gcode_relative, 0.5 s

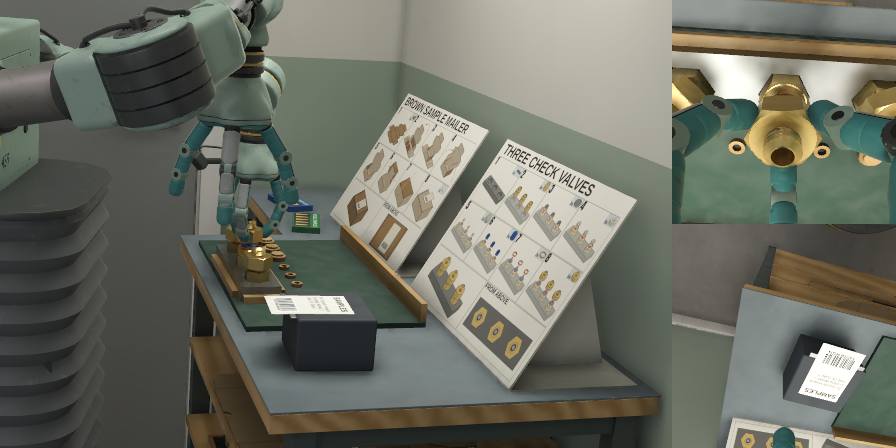R 403 -135 256, 0 0 -100, 0 100 0, 142, tips 0 -82 147, 71 41 147, -71 41 147. L 401 330 93, 0 0 -100, -75 66 0, 35, tips 0 25 146, 22 -13 146, -22 -13 146. Base. Camera 502 -1452 572, 2 97 -25, 100 0 7

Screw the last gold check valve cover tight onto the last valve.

T2 G91 G1 X0.7 Y0.1 Z-9.4 A0.0 B0.0 C0.0 S20.5
